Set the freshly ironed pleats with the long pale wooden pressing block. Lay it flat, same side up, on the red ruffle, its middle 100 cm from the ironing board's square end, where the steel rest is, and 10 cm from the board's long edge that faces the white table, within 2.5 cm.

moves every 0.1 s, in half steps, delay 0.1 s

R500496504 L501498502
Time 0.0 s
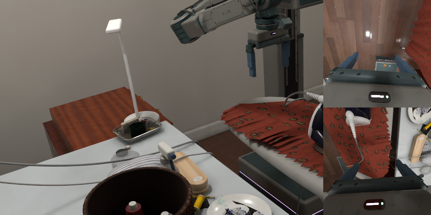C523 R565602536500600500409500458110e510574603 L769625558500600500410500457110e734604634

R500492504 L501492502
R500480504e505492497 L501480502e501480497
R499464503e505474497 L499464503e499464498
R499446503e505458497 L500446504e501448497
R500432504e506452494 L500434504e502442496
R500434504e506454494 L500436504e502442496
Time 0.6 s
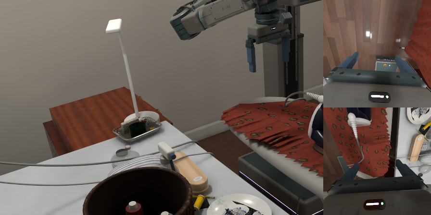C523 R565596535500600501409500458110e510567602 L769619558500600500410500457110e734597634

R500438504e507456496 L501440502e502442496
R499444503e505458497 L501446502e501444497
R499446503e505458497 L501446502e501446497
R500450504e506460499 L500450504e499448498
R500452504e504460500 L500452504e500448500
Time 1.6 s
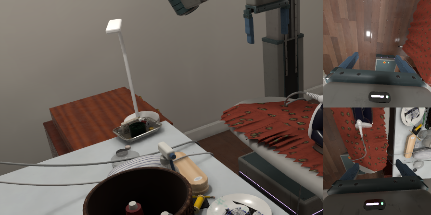C523 R565577536500600500409500458110e510549603 L769600558500600500410500457110e733579634

hold
R500496504
R500496504500500500475
R493504504503500498500
R480514502509498495500
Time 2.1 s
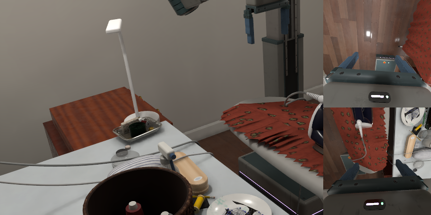C523 R565577536500600501409500458110e510549603 L769600558500600500410500457110e733579634

R461530500516498491500
R441546498521496485500
R424558494523496480500
R412566489521498473500
R406570486516500472500
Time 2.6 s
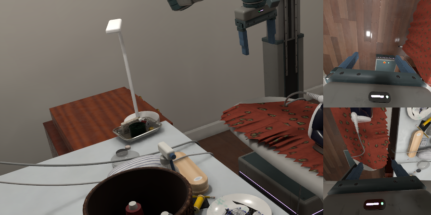C523 R554586534510598515411515457085e506543606 L769600558500600500410500457110e733579634

R403572485509500472500
R406574486501502474500
R406578486494504474500
R407580488487506478500
R407584488482506481500
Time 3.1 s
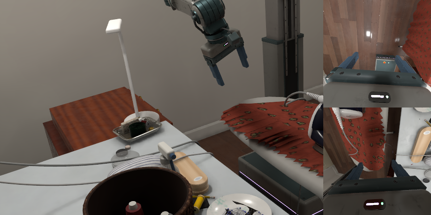C523 R535602530529594520416535458085e504542609 L769600558500600500410500457110e734579634

R408586489475506485500
R409590491469508490500
R410590493463510496500
R408590494460512503500
R406590498457514509500
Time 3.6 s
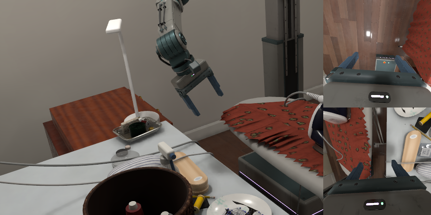C523 R515622527541591501418537456085e502544614 L769600558500600500409500457110e734579634

R402588500454518516500
R405580505452520521500
R409570512454520525500
R426552513463518524500
R445534514472514519500
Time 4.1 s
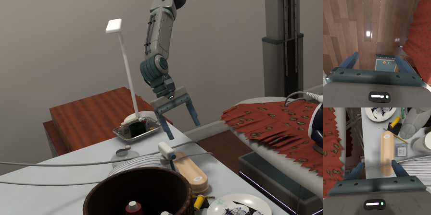C523 R493642527527589463409510459085e499547623 L769600558500600500410500457110e734579634

R470516508482510513500 L502498503
R487506505
R498500504
R502498503500500500500
R502496503
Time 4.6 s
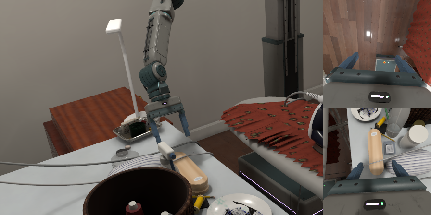C523 R487646528518586453407500463085e498547626 L769600558500600500409500457110e734579634

hold
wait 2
R502494503
R503492505
R503490505
R503492505
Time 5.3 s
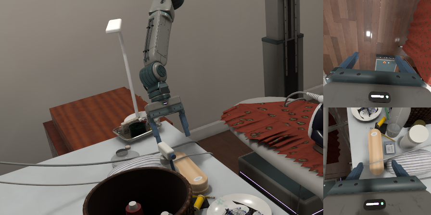C523 R487646528519586453407500463085e498546626 L769600558500600500410500457110e734579634

hold
hold
R504504495
R509516483
R517532467
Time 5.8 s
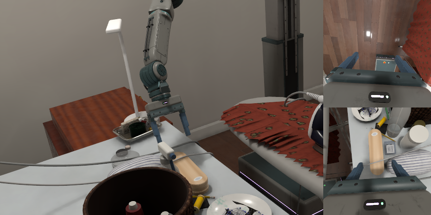C523 R488646527519586453407500463085e499549625 L769600558500600500410500457110e734579634

R522546455
R524554451
R522558455498502501500
R519554466
R514550476
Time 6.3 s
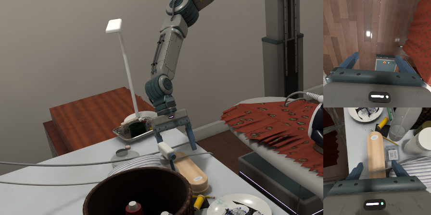C523 R492657518519586453407500463085e513569618 L769600558500600500409500457110e734579634

R510540485
R508532490500500500500
R506518494
hold
R501500502
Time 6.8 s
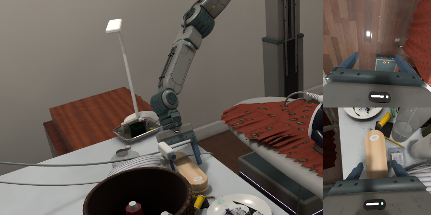C523 R494666514519586452407500464085e521575610 L769600558500600500410500457110e734579634

R500496504500500500460
R500496504500500500460
R502494503500500500460
hold
hold
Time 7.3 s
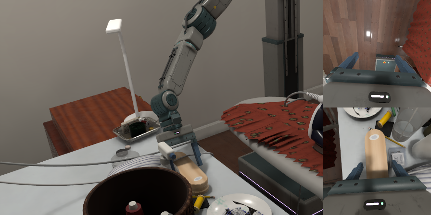C523 R494666514519586453407500464079e521575610 L769600558500600500410500457110e734579634

R501496502498500501460
R499496503500500500490
R499496503500500500490
R501494502498500501490
R504488500495500499500
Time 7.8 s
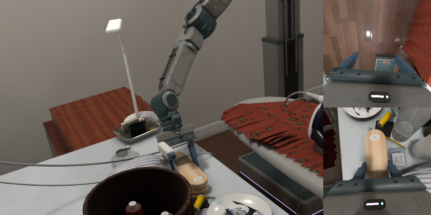C523 R494666514519586453407500463060e521575610 L769600558500600500410500457110e734579634

R507480496489500497500
R513468487483500494500
R522460478479500492500
R536460458479500492500
R547464442479500492500
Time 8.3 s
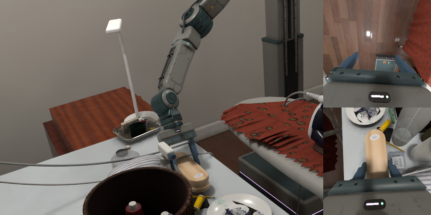C523 R496662511522580444407500463060e519574614 L769600558500600500410500457110e734579634

R556472430482500492500
R554480431485500495500
R543484442488500495500
R532486460492500498500
hold
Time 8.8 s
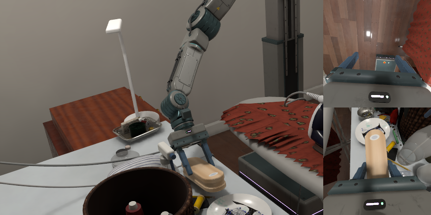C523 R506658497526572436407500463060e527577605 L769600558500600500409500457110e734579634

R509488495
hold
hold
hold
hold
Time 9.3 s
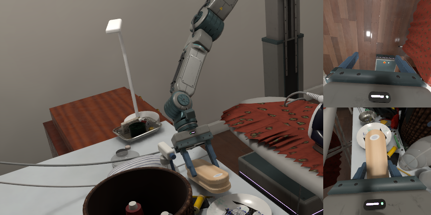C523 R508657495526572435407500463060e528577604 L769600558500600500410500457110e734579634

hold
hold
hold
hold
R502494503
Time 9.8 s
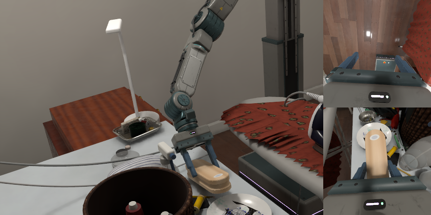C523 R508657495526572435407500463060e528577604 L769600558500600500410500457110e734579634

hold
hold
hold
hold
hold
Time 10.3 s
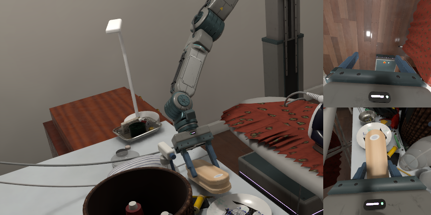C523 R508658494526572435407500463060e528577604 L769600558500600500410500457110e734579634

hold
hold
hold
hold
R506478510
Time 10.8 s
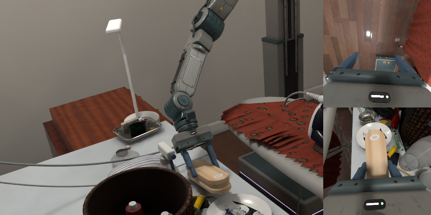C523 R508658495526572435407500463060e528577604 L769600558500600500409500457110e734579634

R515460517
R526432529501502502500
R537412539503500501500
R554400552505500501500
R567402563507498500500
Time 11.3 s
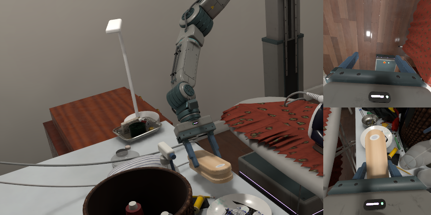C523 R512647499524573436407499465060e512569618 L769600558500600500410500457110e734579634

R583418574508498502500
R594440581511498503500
R601466589511498503500
R606484593514500504500
R605494596514500504500
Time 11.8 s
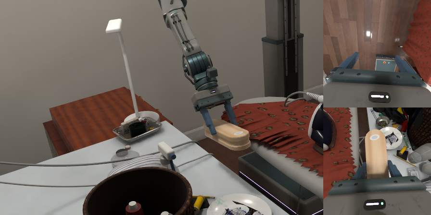C523 R530634515522578441407500464060e498543624 L769600558500600500410500457110e734579634

R602496595514500504500
R600496594512500505500
R596500592511500503500
R586512584509500504500
R572528571506500503500
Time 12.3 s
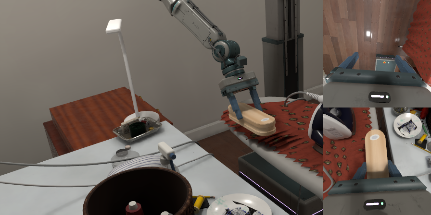C523 R552636535519584449407500464060e496541625 L769600558500600500409500457110e734579634

R553542550504500502500
R535552533
R519546517
R510534508
R502516503
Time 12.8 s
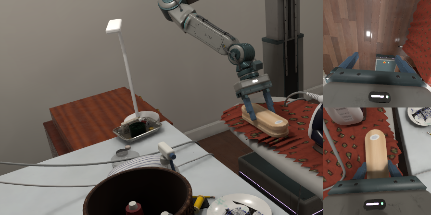C523 R561646543518586452407500465060e503563638 L769600558500600500410500457110e734579634

hold
hold
hold
hold
hold
hold
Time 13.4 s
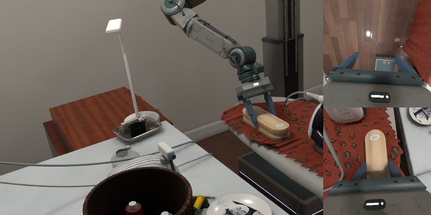C523 R561646543518585451407500464060e503564638 L769600558500600500410500457110e734579634

hold
hold
hold
R499496503500500500500
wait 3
R500494504
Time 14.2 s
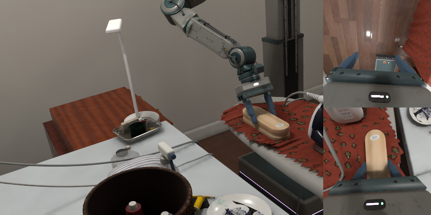C523 R561646543519585451407500464060e503564638 L769600558500600500409500457110e733579634

hold
hold
R501494502
hold
R501496502500500500525
hold
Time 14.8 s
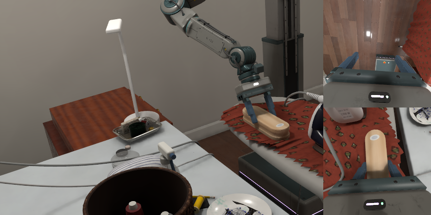C523 R561646543518585452407500464060e503564638 L769600558500600500410500457110e734579634

hold
hold
hold
hold
R500494504
R498484508
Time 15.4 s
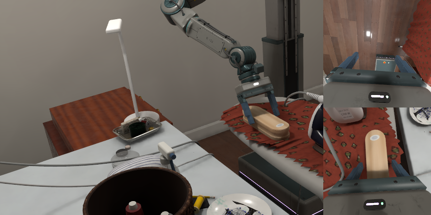C523 R561646543518585452407500464085e503564638 L769600558500600500410500457110e734579634

R495466512501502502500
R494442517499504505500
R493430520498508513500
R496428521494512522500
R498434520493516527500
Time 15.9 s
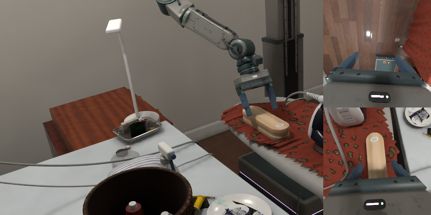C523 R560637546513586450406495467085e497546630 L769600558500600500410500457110e734579634

R498440517491516528500
R496450514493514523500
R497462511494510517500
R498476508497506511500
R499488505499504505500
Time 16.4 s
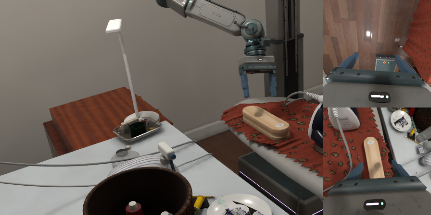C523 R560627548493584446405477477085e497545629 L769600558500600500410500457110e734579634

hold
hold
hold
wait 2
R499498503
hold
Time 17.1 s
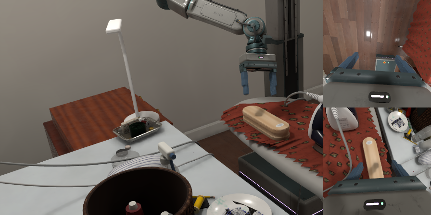C523 R559626549491583446405476479085e497546629 L769600558500600500410500457110e734579634

hold
hold
hold
hold
hold
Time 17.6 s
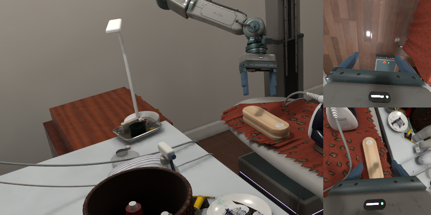C523 R559626549491583446405476479085e497546629 L769600558500600500410500457110e734579634

hold
hold
hold
hold
hold
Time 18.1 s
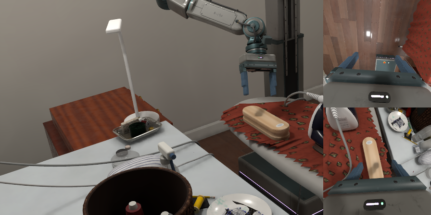C523 R559626549491583446405476479085e497546629 L769600558500600500410500457110e734579634

done
